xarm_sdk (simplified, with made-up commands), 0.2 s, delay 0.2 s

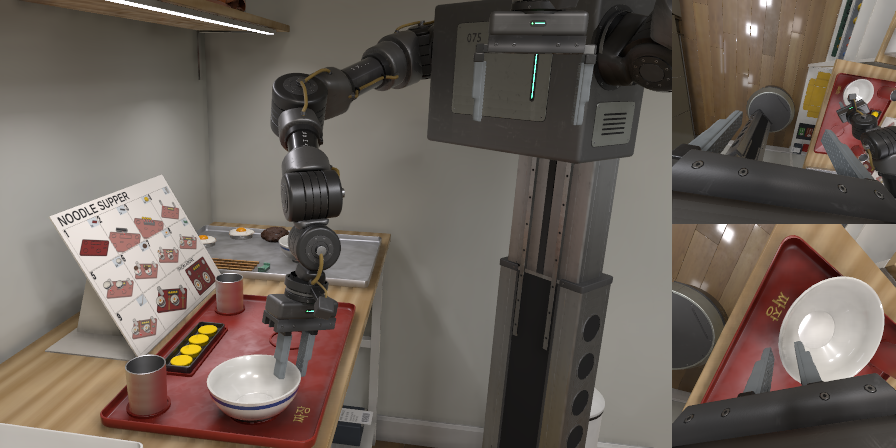R 559 -14 853, 21 1 -98, 98 0 21, 30. L 359 237 1273, 0 0 -100, 66 -75 0, 110. Base. Camera 979 697 1324, -56 -79 -26, -82 57 2
right.set_servo_cartesian([558.6, -14.4, 853.0, 168.0, -0.6, 90.3])
right.set_gripper_position(230)
left.set_servo_cartesian([359.2, 236.6, 1273.5, 179.9, 0.1, 41.4])
left.set_gripper_position(850)
base.move(0.0, 0.0, 0.0)

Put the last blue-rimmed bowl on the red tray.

right.set_servo_cartesian([552.3, -24.9, 880.4, 168.5, -0.5, 88.8])
left.set_servo_cartesian([359.2, 236.7, 1273.5, 179.9, 0.1, 41.4])
base.move(0.0, -0.1, 0.0)
